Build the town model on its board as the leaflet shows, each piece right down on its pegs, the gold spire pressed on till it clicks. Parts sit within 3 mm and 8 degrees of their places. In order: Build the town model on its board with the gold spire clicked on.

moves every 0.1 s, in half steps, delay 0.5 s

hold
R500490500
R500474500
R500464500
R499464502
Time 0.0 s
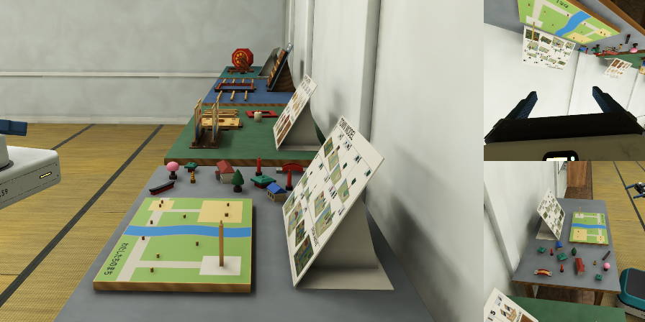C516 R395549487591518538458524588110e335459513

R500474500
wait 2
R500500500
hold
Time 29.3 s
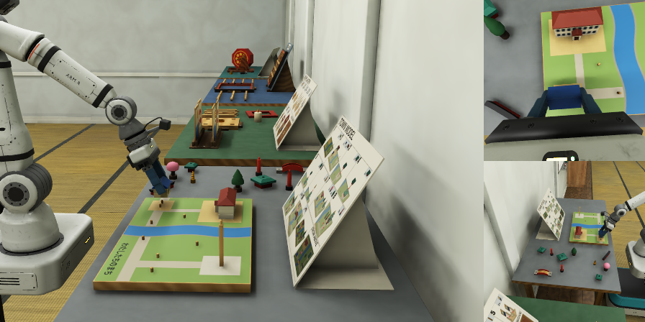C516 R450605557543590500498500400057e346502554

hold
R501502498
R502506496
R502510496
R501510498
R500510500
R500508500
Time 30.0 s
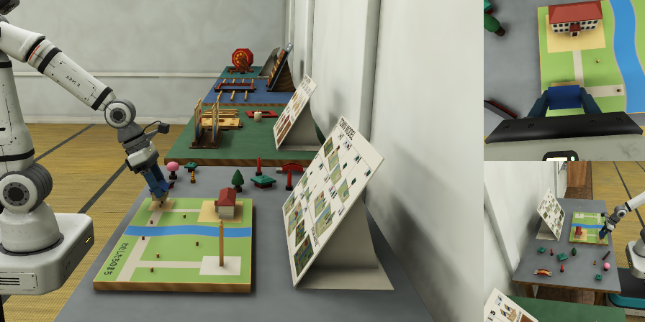C516 R449607556542591499498500400057e347502554

R500510500
R500510500
R500512500
R500512500
R500510500
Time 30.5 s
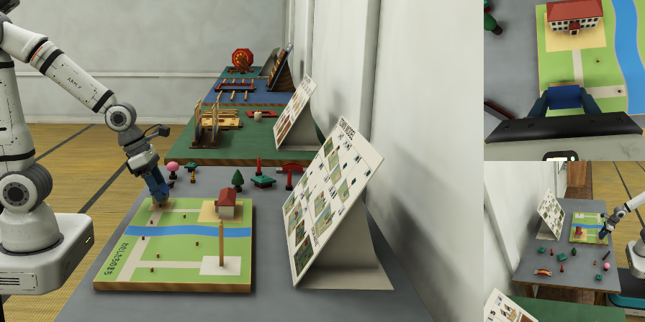C516 R449609555542591499498500400057e349502554

hold
hold
R500500500
hold
hold
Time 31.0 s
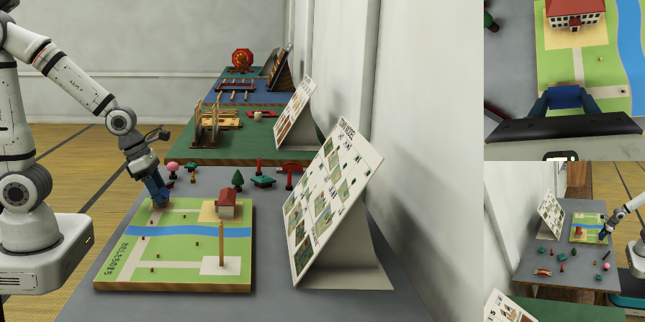C516 R449612555542591499498500400057e351502554

hold
R500500500500500500515
hold
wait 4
R500478500
R500456500
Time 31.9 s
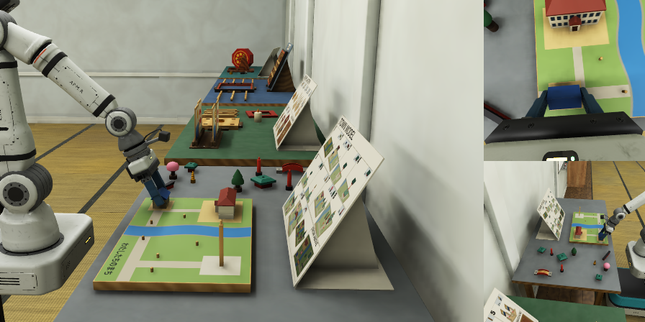C516 R449612555542591499498500400070e351502554

R501432503
R506420506500498500506
R521424516499494497500
R538440530499490497500
R563466548500486496500
R578484561501482494500
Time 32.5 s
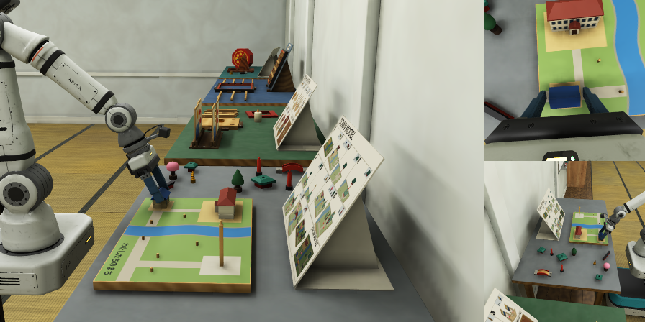C516 R449606555542591499498500400072e345502554

R586498568501480494500
R589504571501480494500
R590506572501480494500
R590506572502478492500
R589504571502478492500
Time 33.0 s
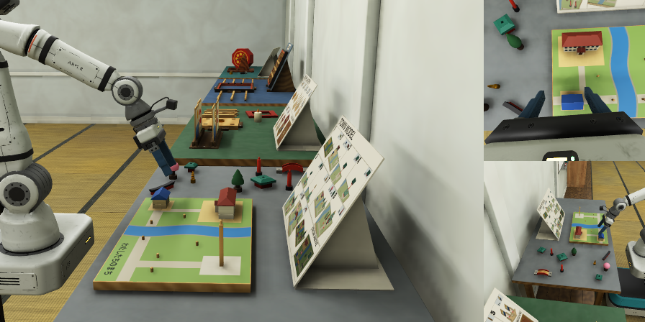C516 R459592563545590502506500400078e350502553

R589504571504478493500
R588506573504478493500
R589506571504478493500
R589504571502478492500
R589506571502478492500
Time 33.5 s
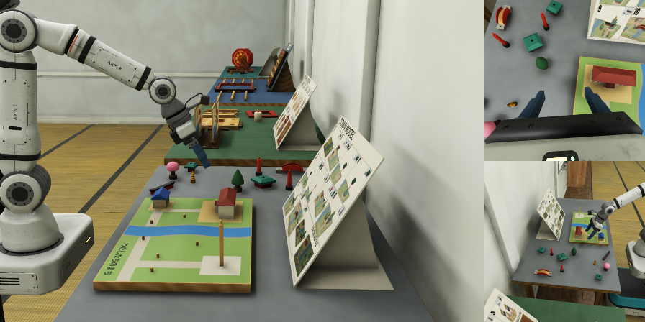C516 R481592581548587511524499403078e373502557

R583514568504480493500
R577524563504482493500
R558540548503486495500
R538554530502490496500
R518554512
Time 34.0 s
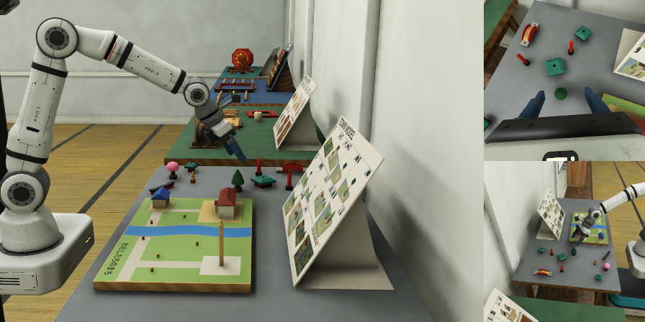C516 R501593598549585521540500408078e390507563

R505546503
R498526499
hold
hold
hold
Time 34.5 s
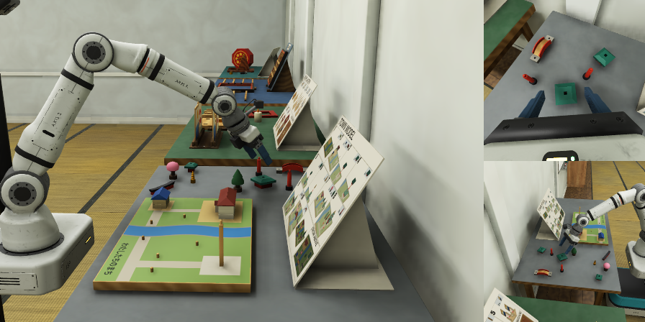C516 R518601612549582529552500415078e408516569

R501514498
R501528498
R501540498
R500542500
R500536500
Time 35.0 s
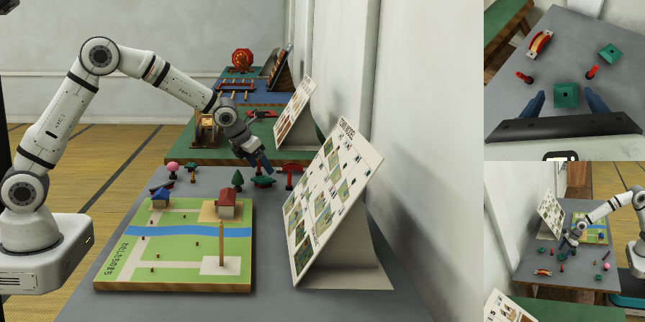C516 R519608612549582530553500415078e410517570

R500528500
R498516499
hold
hold
R500498500
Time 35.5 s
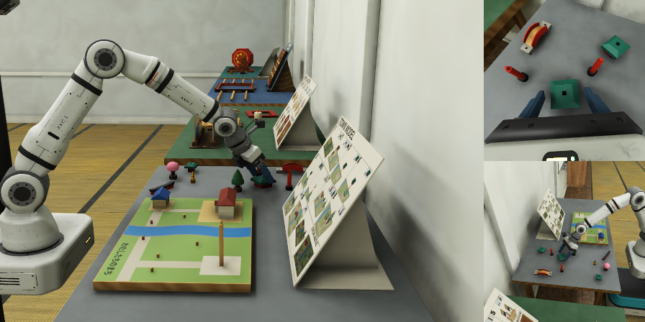C516 R519616612549582530553500415078e413519571

R500498500500500500460
R500498500501500498460
R500500500500500500460
R500500500500500500460
R500500500500500500460
R500500500500500500490
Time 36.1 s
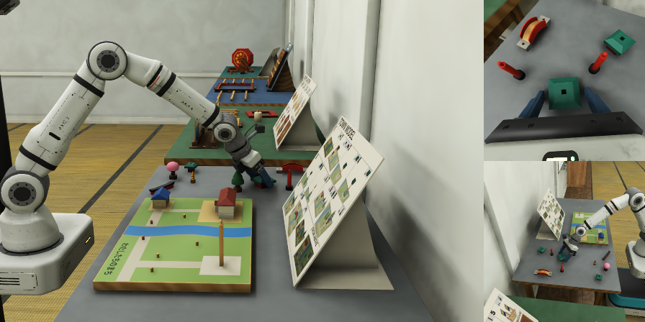C516 R519618612549582530553500415078e415520571

R500500500500500500490
R500500500500500500490
hold
hold
hold
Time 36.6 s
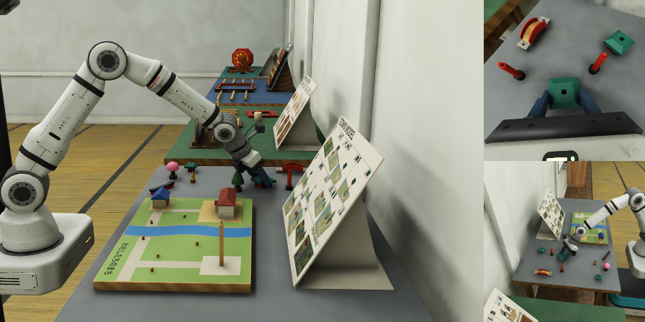C516 R519618612549582530553500415057e415520571

hold
R499476497
R500452496
R504436480500502500500
R507442458500506500500
R507456433500508500500
R500472416500510500500
R493480400500512500500
R485480389500514500500
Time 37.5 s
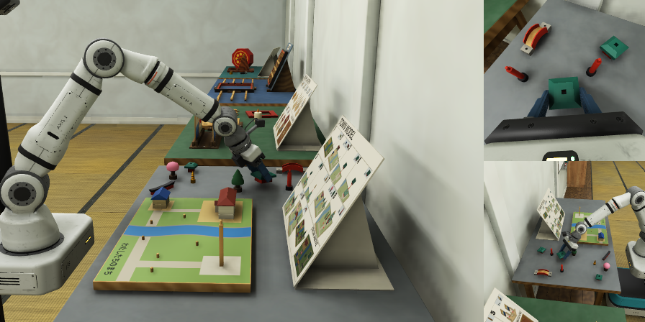C516 R519612611549582530553500415057e413519570

R478478386500514500500
R476478385500514500500
R476478386500514500500
R474480385499514502500
R473480387499514502500
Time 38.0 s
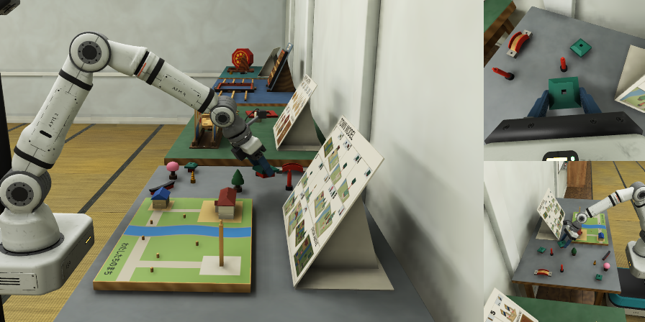C516 R519603591552582526545500411057e407514563

R473478387500514500500
R473478387500514500500
R473480387498514499500
R473480387497514501500
R473478387499514502500
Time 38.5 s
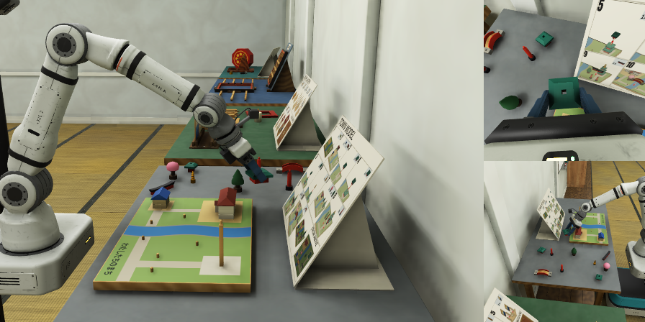C516 R513598562554582520534501406057e398510553

R474478385500514500500
R473480387500514500500
R473480387500514500500
R473480387497514501500
R473480387497514501500
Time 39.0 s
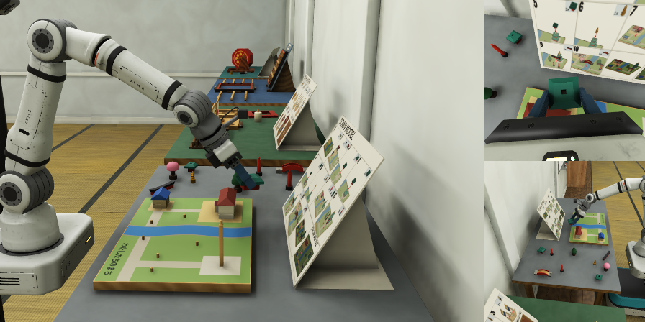C516 R506593533556582513523500403057e391507547

R472480389500514500500
R472482389500512500500
R473486392500512500500
R477490405499512502500
R482496420499512502500
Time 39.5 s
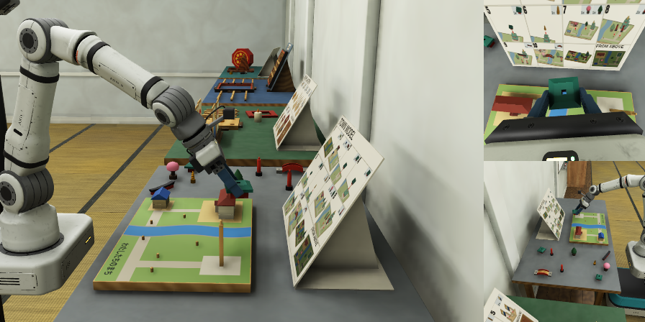C516 R500587504557582506511500401057e388507540

R487508445
R492518468498504499500
R498514487
R499504497
hold
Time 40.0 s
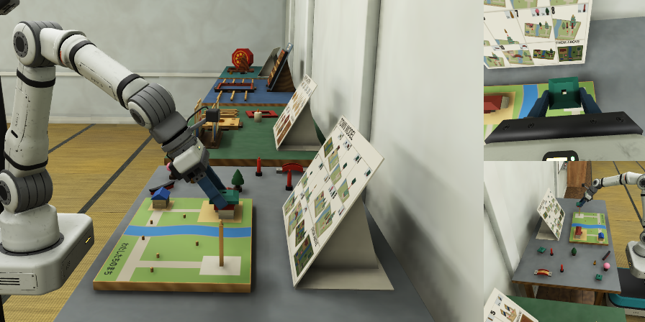C516 R493584476557582500499501400057e389509531

hold
R500500500
R502502501
R503504504501500498500
R503506504
R500506500
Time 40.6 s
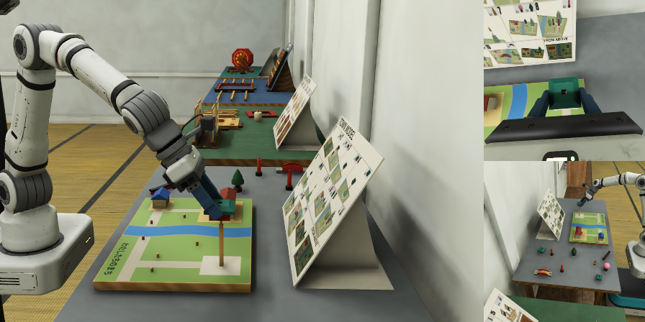C516 R492586472557582498497500400057e389510529

R500508500
R500510500
R500512500
R500512500
R500510500
R500508500
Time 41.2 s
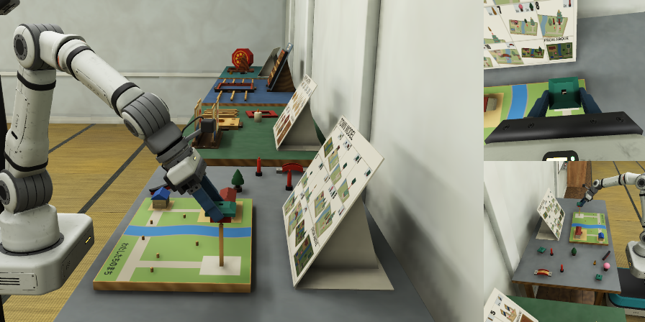C516 R492588472558581499497500400057e390510528

R500510500
R500510500
R500508500
hold
hold
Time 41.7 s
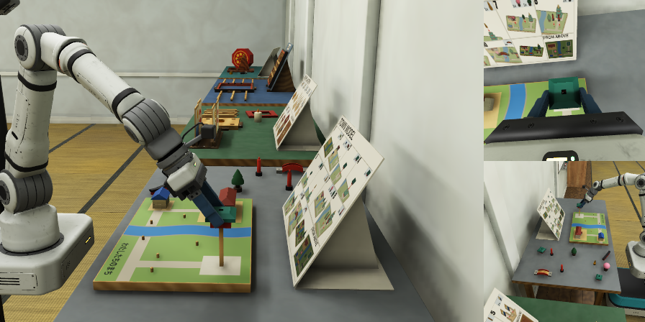C516 R492590472558581499497500400057e390510528

hold
R500522500
R500546500
R500560500
R500554500
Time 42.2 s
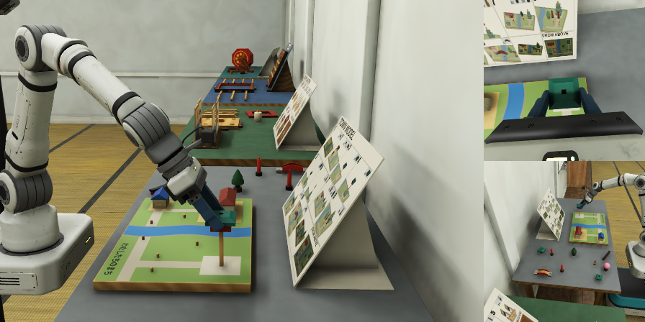C516 R492592472558581499497500400057e391510528

R500550500
R500546500
R500538500
R500532500
R500526500
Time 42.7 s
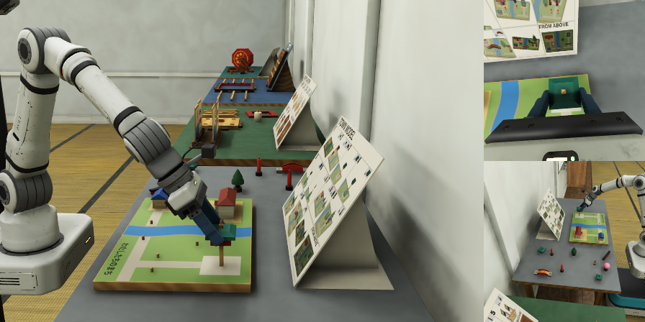C516 R492602472558581499497500400057e394512525

R502520501
R500512500
hold
hold
R500500500500500500500
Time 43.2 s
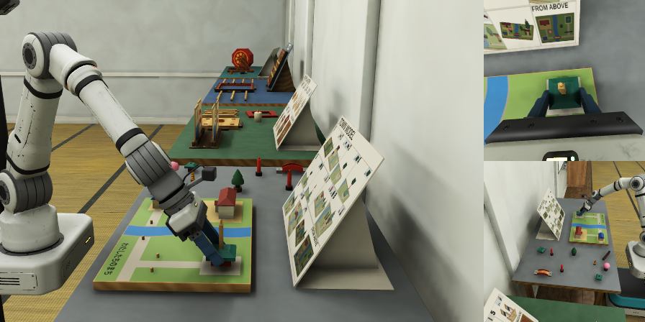C516 R492611472558582499497500400057e396514523

hold
hold
hold
R500500500500500500515
hold
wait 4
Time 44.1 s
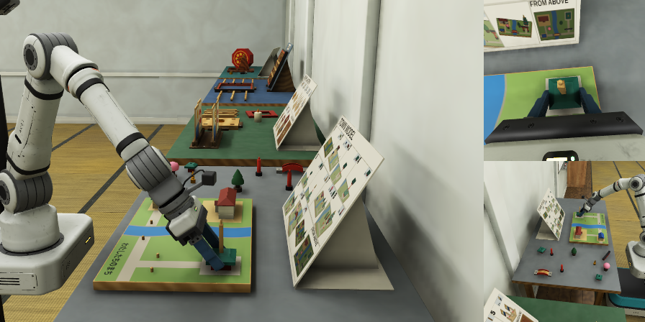C516 R492613472558581498497500400057e397515522

R500476500
R500450500
R499424502
R499412502
R501402503
R501404507502502501495
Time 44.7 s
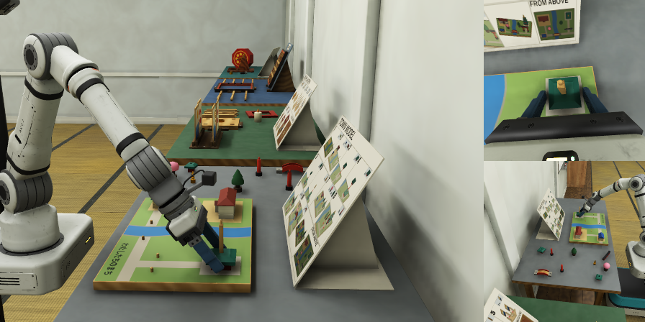C516 R492613472558581498497500400072e397514523

R506418526
R514440549500504500500
R524468577500506500500
R530492596500508500500
R533508607500508500500
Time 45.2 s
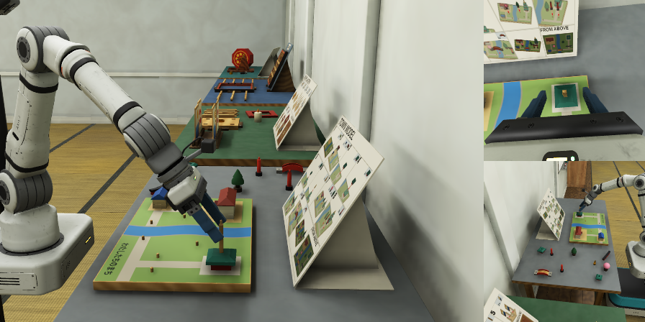C516 R492592472558581498497500400072e390510529

R534512612500508500500
R533514614500508500500
R533514614500508500500
R532514613500508500500
R534514612503510499500
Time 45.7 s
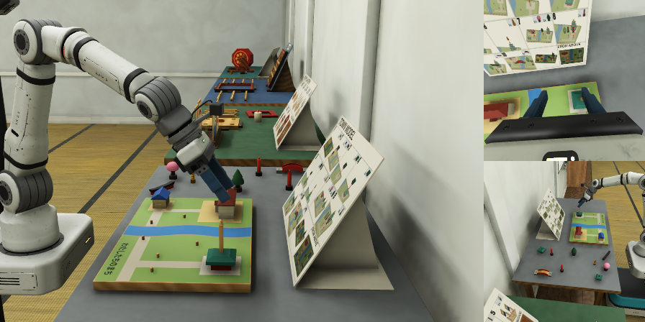C516 R496582487558582496493500400067e387507536

R535514610503510499500
R538514610502508501500
R543514608500508500500
R552514606500510500500
R562514600501510498500
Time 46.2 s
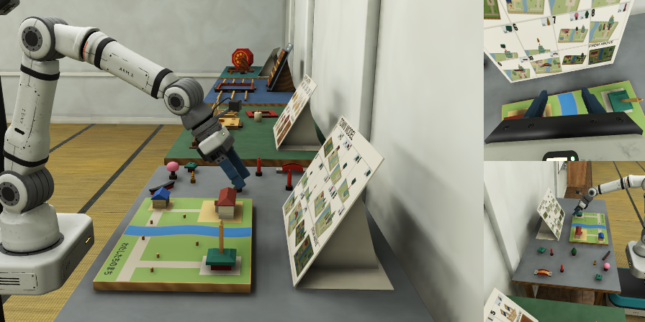C516 R505585515557582491485499401067e387506546

R570516593503508499500
R575516589503508499500
R576514590500508500500
R575512591500508500500
R575514589501508498500
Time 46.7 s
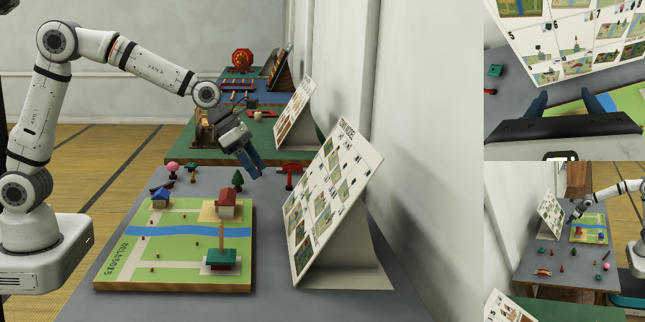C516 R515589543556582486477499403067e395508553

R575514589501510498500
R575514589500510500500
R576516590500508500500
R574520586501508498500
R561532572501506498500
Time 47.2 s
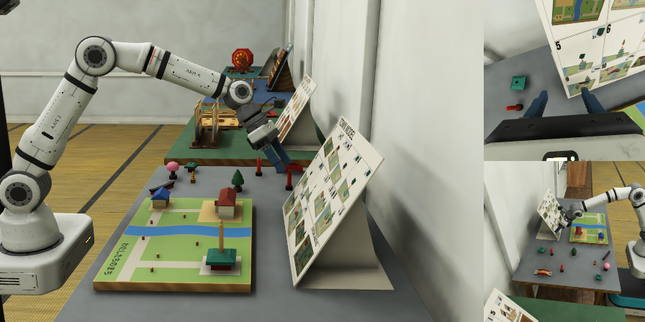C516 R534593567554582483470500405067e413518563

R545544554501504498500
R526548528
R511544513
R502526501
hold
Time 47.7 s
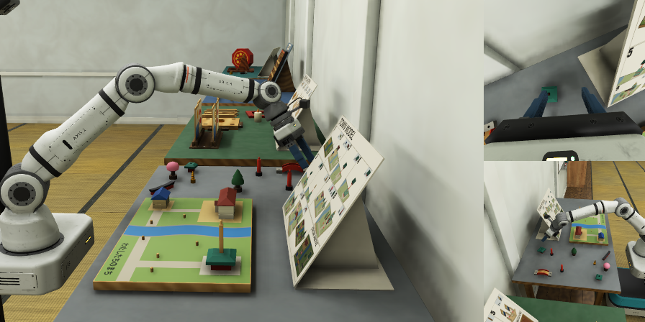C516 R553597590553582478462500408067e433538576

hold
hold
R500514500
R499528502
R499540502
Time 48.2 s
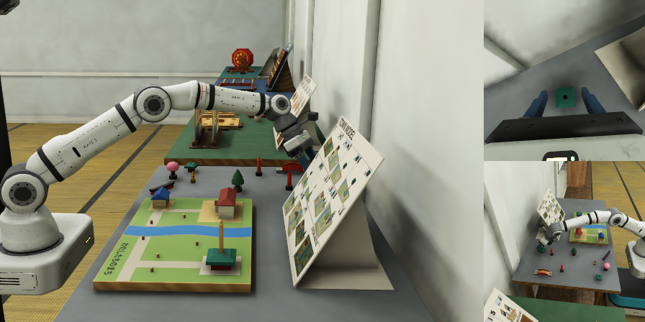C516 R559607597553582477460500408067e440550581

R499540502
R500536500
R500528500
R498516499
hold
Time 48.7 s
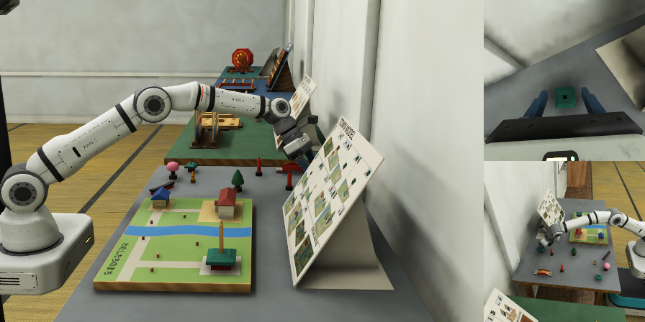C516 R559610597553582478460501408067e440550581

R500500500
hold
R500500500500500500460
R500498500500500500460
R500498500500500500460
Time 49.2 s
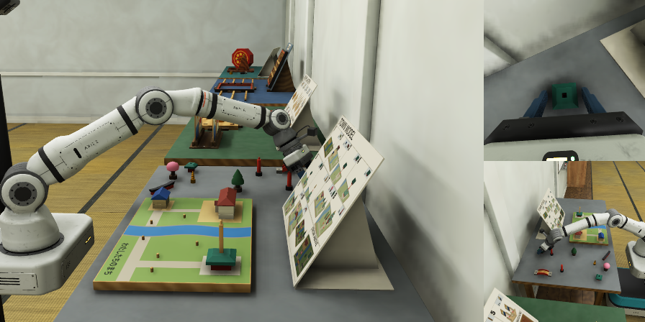C516 R559619597553582478460501408067e441551581

R500500500500500500460
R498500499500500500460
R498500499500500500490
R500500500499500502490
R500500500497500501490
